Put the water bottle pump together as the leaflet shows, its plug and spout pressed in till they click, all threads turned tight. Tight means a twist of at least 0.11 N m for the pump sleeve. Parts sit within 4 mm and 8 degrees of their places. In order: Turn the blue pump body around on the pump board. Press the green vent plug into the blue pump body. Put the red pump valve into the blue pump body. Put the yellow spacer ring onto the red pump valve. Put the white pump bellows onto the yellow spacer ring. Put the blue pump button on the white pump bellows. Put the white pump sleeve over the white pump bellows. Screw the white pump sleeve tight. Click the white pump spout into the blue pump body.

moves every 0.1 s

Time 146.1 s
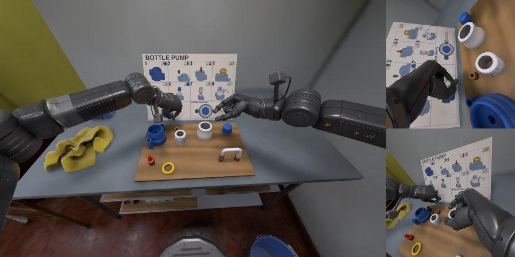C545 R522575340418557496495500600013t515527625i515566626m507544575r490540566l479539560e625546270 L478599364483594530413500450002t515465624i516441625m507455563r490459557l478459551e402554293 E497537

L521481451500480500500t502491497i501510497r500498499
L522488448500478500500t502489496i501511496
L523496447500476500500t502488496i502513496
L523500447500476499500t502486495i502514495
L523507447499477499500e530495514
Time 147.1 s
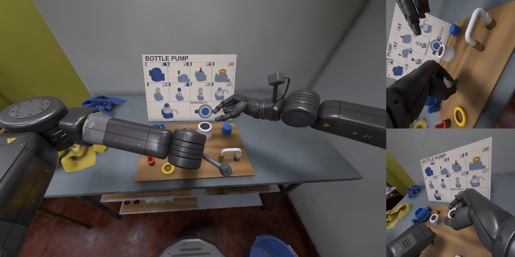C545 R522576340418557496495500600013t515527625i515566626m507544575r490540566l479539560e625546271 L496604321469594515460501409002t515465624i516441625m507455563r490457556l478458551e422552302 E497537

L501513494
Lt502491497i501509497
Lt502494499i501506499
Lm500500501r500500501l501500501
Li501506498m500500502
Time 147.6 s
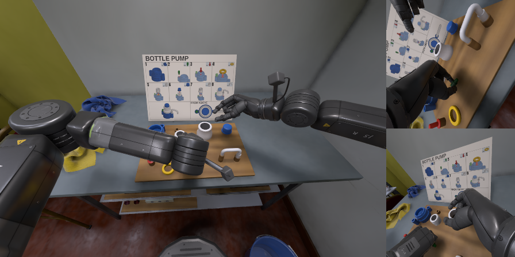C545 R522576340418557496495500600013t515527625i515566626m507544575r490540566l479539560e625546271 L496608320468594513462500407003t516466624i516440626m507455563r490457556l478458551e424554303 E497537

L499500499t501494498r500501502
L499502499
L499504499
L500505499
L500504499
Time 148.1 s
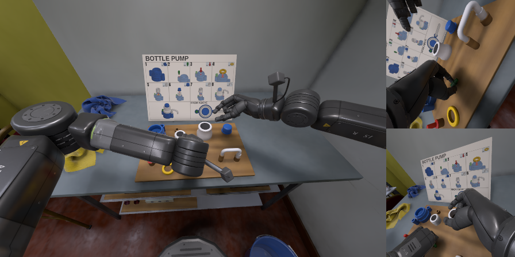C545 R522576340418557496495500600013t515527625i515566626m507544575r490540566l479539560e625546270 L497610320468594513462500407003t516466624i516440626m507455565r490458558l479458552e424555303 E497537

L499503499
L499501499e500498500
hold
hold
L499500499
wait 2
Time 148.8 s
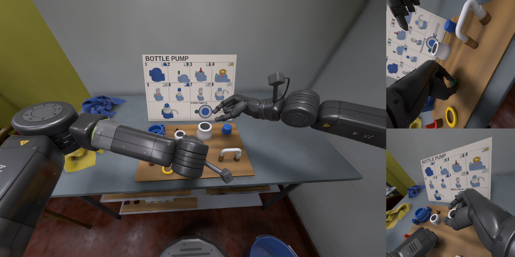C545 R522576341418557496495500600013t515527625i515566626m507544575r490540566l479539560e625546271 L496611320468594513462500407003t516466624i516440626m507455565r490458558l479458552e424555303 E497537

hold
Lt500497499i500503499
L499500499t500501500i500501500
Li500499500
L499499499t500502500i500498500
L499497499t500502500i500497500
L499495500499500499500t500503500i499497500
L499495500498499495500t500508500i500492500m500500502r500501502l500501501
